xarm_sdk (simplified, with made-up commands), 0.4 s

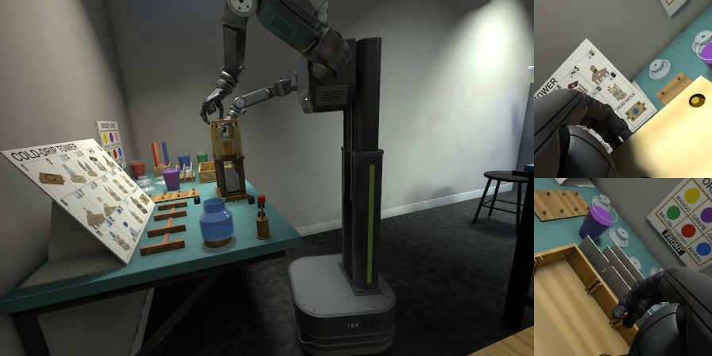R 504 -376 953, 0 0 -100, 87 49 0, 33, tips 13 17 104, 20 62 105, 6 62 105, -8 34 55, -18 33 50. L 488 63 1041, 0 2 -100, -97 -26 0, 31, tips 13 -16 104, 19 -60 105, 5 -60 105, -8 -36 47, -18 -35 42. Base. Camera 315 1023 1032, -1 -97 -24, -100 3 -7
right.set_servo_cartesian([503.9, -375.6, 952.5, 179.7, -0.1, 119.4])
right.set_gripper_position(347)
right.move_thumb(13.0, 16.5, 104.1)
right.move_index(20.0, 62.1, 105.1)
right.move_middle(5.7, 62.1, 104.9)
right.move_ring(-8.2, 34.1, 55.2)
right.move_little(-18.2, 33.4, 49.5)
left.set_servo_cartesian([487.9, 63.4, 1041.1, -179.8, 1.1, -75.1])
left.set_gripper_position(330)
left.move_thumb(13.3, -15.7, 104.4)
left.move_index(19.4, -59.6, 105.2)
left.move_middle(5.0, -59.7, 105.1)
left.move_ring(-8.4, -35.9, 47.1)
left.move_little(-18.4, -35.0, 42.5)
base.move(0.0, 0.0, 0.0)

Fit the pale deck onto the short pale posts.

right.set_servo_cartesian([503.8, -375.4, 952.7, 179.7, -0.1, 119.4])
right.set_gripper_position(348)
right.move_thumb(13.1, 16.1, 104.6)
right.move_index(20.0, 61.7, 105.3)
right.move_ring(-8.2, 34.1, 55.3)
right.move_little(-18.0, 33.4, 49.2)
left.set_servo_cartesian([488.9, 64.5, 1026.3, -180.0, 0.1, -75.6])
left.set_gripper_position(177)
left.move_thumb(14.7, -38.7, 98.4)
left.move_index(18.7, -48.3, 102.1)
left.move_middle(4.7, -49.6, 102.0)
left.move_ring(-8.6, -35.2, 47.0)
left.move_little(-18.1, -35.1, 42.4)
base.move(0.0, -0.1, 0.0)
